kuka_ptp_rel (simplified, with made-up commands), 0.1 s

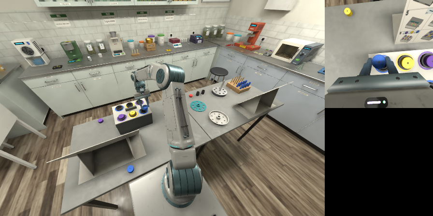R joints 20 46 31 79 -19 82 14, 583 -14 1053, -36 0 -93, 1 100 0, 40. Torso joints 609. Base. Camera -3 116 1623, 64 -30 -71, -42 -91 0

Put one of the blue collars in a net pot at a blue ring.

PTP_REL {A1 -0.77, A2 0.96, A3 -0.18, A4 -1.15, A5 -0.12, A6 0.14, A7 0.30}
GRIP(34.2)
